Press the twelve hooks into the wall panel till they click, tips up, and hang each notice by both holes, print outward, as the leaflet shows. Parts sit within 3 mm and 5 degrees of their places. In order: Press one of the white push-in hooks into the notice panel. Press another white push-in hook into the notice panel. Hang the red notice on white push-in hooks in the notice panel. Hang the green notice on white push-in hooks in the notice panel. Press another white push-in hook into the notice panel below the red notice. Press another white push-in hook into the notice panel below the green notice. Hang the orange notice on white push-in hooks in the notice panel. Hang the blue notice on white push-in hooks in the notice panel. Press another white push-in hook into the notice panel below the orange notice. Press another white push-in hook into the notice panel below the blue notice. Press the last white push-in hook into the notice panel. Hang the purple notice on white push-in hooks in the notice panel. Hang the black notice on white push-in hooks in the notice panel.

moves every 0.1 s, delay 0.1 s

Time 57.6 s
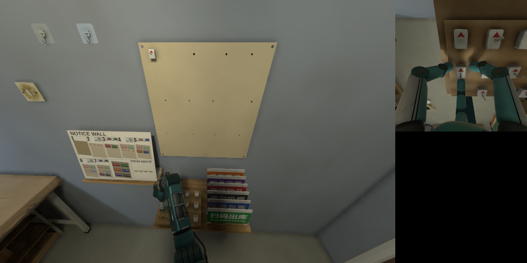C533 R459678348500600500585500447037t500473652i523514652m477513652e497638279 E586533

hold
Rt500502500i498499500m502499500
Rt500505500i496498500m504498500
hold
Rt500505500i496498500m504498500
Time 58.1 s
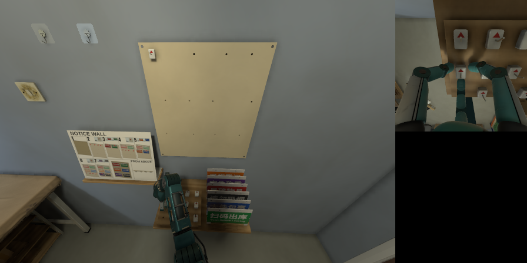C533 R460679348500600500585500447032t500476652i521512652m479512652e497638279 E586533

Rt500504500i496498500m501500500
Rt500505500i496498500
R500500500t500499500i496498500
Rt500511494i486492492m516491492
